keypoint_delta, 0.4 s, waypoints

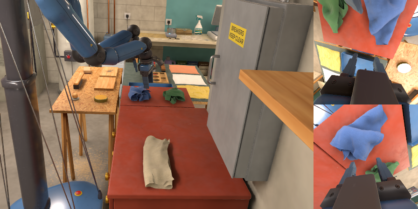R -13 523 1484, 14 98 11, 29 -15 95, 63. L -62 487 1640, 24 97 1, -97 24 -4, 49. Base. Camera 1530, 2 40 92, 100 -6 0

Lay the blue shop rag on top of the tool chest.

R508531515482497488494511476 B500500500
